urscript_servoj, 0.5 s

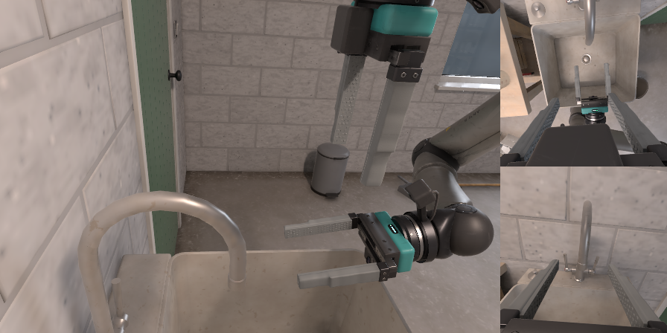R joints 10 38 -58 128 132 69 77, 422 -100 1120, 99 -1 -17, 0 -100 1, 80. L joints 105 4 -83 78 103 -101 75, 394 -74 1290, 0 0 -100, 0 -100 0, 80. Torso joints 438. Camera 542 219 1433, -12 -87 -49, -99 10 7
servoj([0.1774, 0.6683, -1.0133, 2.2399, 2.3092, 1.2019, 1.3366]) # right
rq_move(0) # right
servoj([1.8371, 0.0778, -1.4510, 1.3546, 1.8054, -1.7606, 1.3166]) # left
rq_move(0) # left
set_torso([0.438])

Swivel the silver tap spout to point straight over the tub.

servoj([0.1504, 0.6743, -1.0216, 2.2720, 2.2808, 1.2209, 1.3317]) # right
servoj([1.8375, 0.0782, -1.4509, 1.3559, 1.8053, -1.7607, 1.3175]) # left
